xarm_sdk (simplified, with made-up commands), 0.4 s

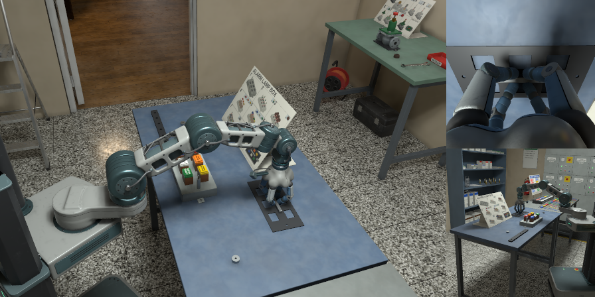R 623 -380 22, -1 0 -100, 97 22 0, 18, tips 0 -18 157, 18 0 157, 0 19 156, -19 0 157. Base. Camera -320 -921 1045, 61 52 -60, 67 -75 3
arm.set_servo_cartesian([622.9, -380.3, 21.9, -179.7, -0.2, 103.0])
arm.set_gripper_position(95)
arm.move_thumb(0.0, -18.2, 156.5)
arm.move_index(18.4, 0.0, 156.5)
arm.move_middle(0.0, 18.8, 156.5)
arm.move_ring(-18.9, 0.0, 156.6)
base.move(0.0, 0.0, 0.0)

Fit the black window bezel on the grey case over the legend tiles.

arm.set_servo_cartesian([621.6, -379.1, 28.1, -179.7, -0.2, 103.0])
arm.set_gripper_position(10)
arm.move_thumb(0.0, -7.2, 151.5)
arm.move_index(1.7, 0.0, 148.1)
arm.move_middle(0.0, 2.1, 148.0)
arm.move_ring(-2.3, 0.0, 148.2)
